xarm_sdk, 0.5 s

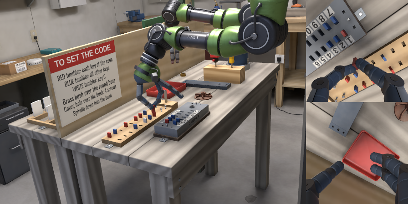R 466 -380 150, 0 0 -100, -29 96 0, 45, tips 0 -31 145, 12 30 146, -12 30 146. L 468 84 96, -8 3 -100, 88 47 -5, 45, tips 0 6 144, 12 -103 128, -12 -8 144. Base. Camera 197 1098 490, 24 -91 -34, -97 -22 -10
right.set_servo_cartesian([465.5, -380.4, 150.3, 179.9, 0.0, -163.2])
right.set_gripper_position(300)
right.move_thumb(0.0, -31.3, 145.3)
right.move_index(11.5, 30.4, 146.3)
right.move_middle(-11.5, 30.4, 146.3)
left.set_servo_cartesian([468.1, 84.4, 96.1, -177.0, -3.6, 117.9])
left.set_gripper_position(303)
left.move_thumb(0.0, 6.3, 144.3)
left.move_index(11.5, -103.2, 128.5)
left.move_middle(-11.5, -8.2, 144.2)
base.move(0.0, 0.0, 0.0)

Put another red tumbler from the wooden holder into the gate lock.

right.set_servo_cartesian([465.4, -380.3, 150.5, 180.0, 0.0, -163.2])
right.set_gripper_position(303)
right.move_thumb(0.0, -31.5, 145.3)
right.move_index(11.5, 30.7, 146.3)
right.move_middle(-11.5, 30.7, 146.3)
left.set_servo_cartesian([373.8, 85.1, 80.6, -176.7, -3.7, 117.9])
left.set_gripper_position(203)
left.move_thumb(0.0, 0.5, 141.5)
left.move_index(11.5, -103.3, 128.3)
left.move_middle(-11.5, -0.9, 141.5)
